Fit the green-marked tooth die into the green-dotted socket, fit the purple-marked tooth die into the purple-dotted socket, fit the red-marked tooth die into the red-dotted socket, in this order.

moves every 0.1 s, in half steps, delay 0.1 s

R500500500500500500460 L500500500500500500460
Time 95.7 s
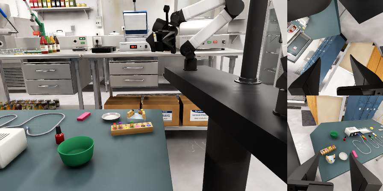C517 R508504461454539421413495549075 L551511309420557481554556438075

R498498499502496504460 L497504501502504497460
R496496495507492507460 L493508500507510493460
R489494491515486514460 L486516503512516486479
R484492487519478522469 L480522501515522481500
R481494485521474526500 L474528500515526474500
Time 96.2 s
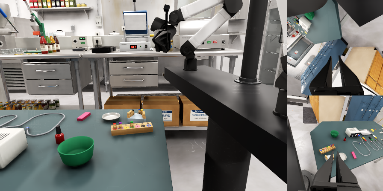C517 R507503460457542420410485541000 L548514310423563492553556436018

R479496484521472526500 L468530498514528471500
R479500481520472528500 L462532496511528469500
R477504480520472528500 L456532498508526469500
R475508479520472528500 L448534499505526467500
R475508479520470528500 L438536503500526467500
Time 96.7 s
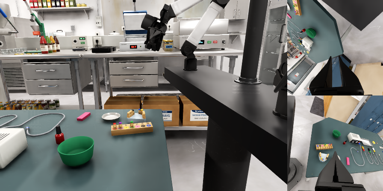C517 R502504456466547418409462515000 L539521310442580514551550430018

R474512478520470528500 L425540508493526467500
R475516476519470529500 L412542514488524468500
R473520475517470528500 L404544526484522470500
R472522474517470528500 L398544538481520474500
R471524471516470530500 L399542551480520480500
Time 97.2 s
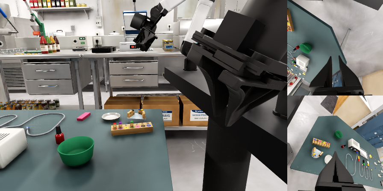C517 R496508450475552418419443487000 L519531314466593515546530416018

R474528471516470530500 L400540561478518486500
R472532470515470529500 L406540570478516490500
R470536469515470529500 L414538580477514495500
R471538467515468529500 L421536587478512500500
R474540464515468529500 L427534593479510503500
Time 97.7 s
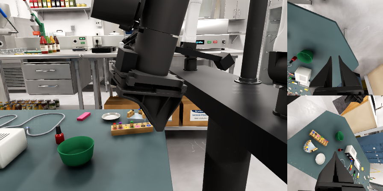C517 R490515443483557420440429462000 L498540331474597501536511407018

R475544462513468528500 L434534598482510505500
R475548462512468529500 L439534604483510508500
R476552460512468529500 L448534609485510509500
R475554457510468528500 L455532612485510512500
R476558456510468528500 L463532615488510514500
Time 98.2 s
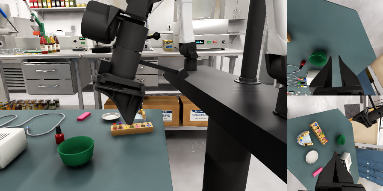C517 R485526434490562422469423443000 L485548355467594491528500404018

R479562455510468528500 L472534616490508515500
R482564455510468528500 L480534618492508516500
R485568454510466528500 L489534619493508517500
R486572452509466527500 L496534622495508518500
R489574452509466527500 L504536622497508519500
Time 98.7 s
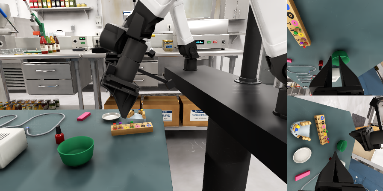C517 R481541424496566425503425434000 L481555382455588488522498402018

R491578451509466527500 L509538611498508518500
R494582451507466529500 L512536594499506516500
R496584455507468526500 L512534573500504512500
R500582460505472522500 L511532553500504507500
R502572468503478517500 L508524532
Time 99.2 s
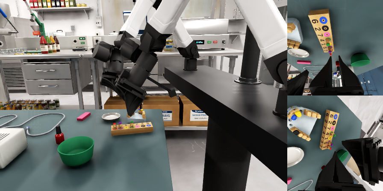C517 R480559413501570428535433435000 L484563402445583490517500401018

R503558478502486511500 L505514515501502503500
R502540487503492507500 L498504506501500503500
hold
hold
hold
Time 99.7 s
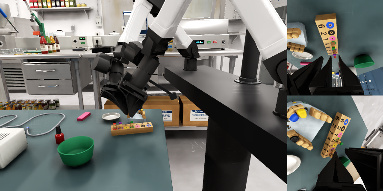C517 R480567411502571429542435437000 L484565404444582491516500401018

R497514486499500502500 L501512503500500500500
R496524476496500502500 L502520504
R497528472494500501500 L502524504501500498500
R498526477494500501500 L502522504
R499520480 L504518505503502499500
R499516483 L503516502
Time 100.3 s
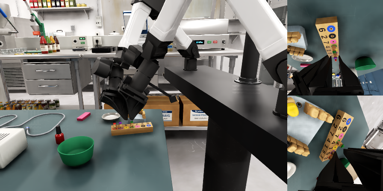C517 R480572406501569427543434438000 L484568405444582491516500401018

R500510488497498501500
L503508499499500497500
hold
hold
R498508499502500501500 L501508503500500500500
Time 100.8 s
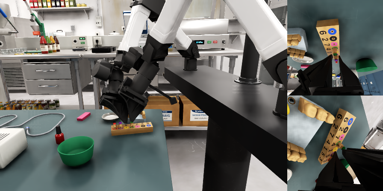C517 R480573405501568427543433439000 L485569405444583492516501401018

R496514499502502501500 L497512501
R494516501 L494514498499498502500
R497516498502500501500 L494510501499500502497
R500514500503500502500 L494506498
R499522509506502502500 L496502502499500502500
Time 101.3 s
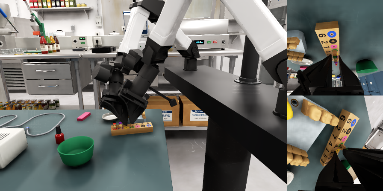C517 R479575405501568427543434439000 L484571404444582491516500401015

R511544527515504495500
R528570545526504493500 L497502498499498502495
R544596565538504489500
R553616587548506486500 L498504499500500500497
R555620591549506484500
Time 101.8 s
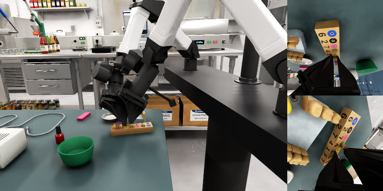C517 R479576405499569428544435437000 L484571405443582491517500401009

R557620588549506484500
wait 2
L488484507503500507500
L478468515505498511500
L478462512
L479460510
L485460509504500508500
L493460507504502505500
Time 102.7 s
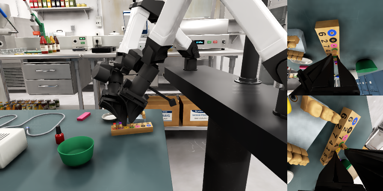C517 R479576405500569428543435437000 L484570404443582491517501401010

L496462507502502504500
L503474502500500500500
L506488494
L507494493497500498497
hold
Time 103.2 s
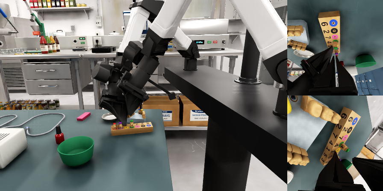C517 R479576405500569428543435437000 L484564405443582492516501401004

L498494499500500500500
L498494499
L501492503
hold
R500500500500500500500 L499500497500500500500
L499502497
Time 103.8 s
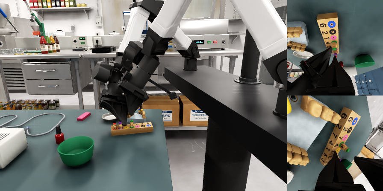C517 R479576405499569428543435438000 L484564404443582491517501401000

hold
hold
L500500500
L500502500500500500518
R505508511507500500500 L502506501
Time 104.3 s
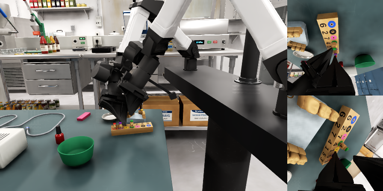C517 R478574404500568426544434439000 L484564405443582491517501401000

R506506513509500501500 L500514500501498498500
R504502512 L498520499
R504500512507500500500 L502522501499498497500
R504498508 L501518503
R506498506 L499512502
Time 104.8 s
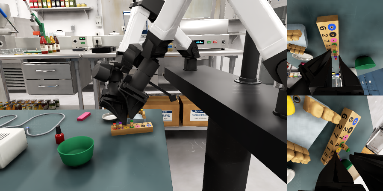C517 R478575406499570429544436437000 L484567405444582491517501402018

L496506502
R503498502503500502500
hold
hold
R501500498498500499500 L499510502
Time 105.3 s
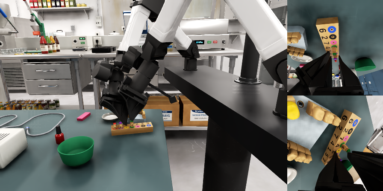C517 R479575406499571430544437436000 L484568405444582491518501402018

R503504495495500497500 L500516500501500498500
R507506493 L499518497
R508512496498498496500 L503514499501500498497
R505516503 L501510498
R510522507505500496500
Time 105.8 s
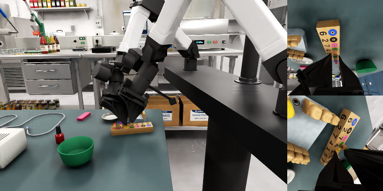C517 R479575405500569428543435437000 L484570405445583491518501402015

R519544522515502495500
R525568545527506491500 L502506497498500499495
R539594568537506488500
R553614587548506486500 L501506496500498500497
R559618589549506484500
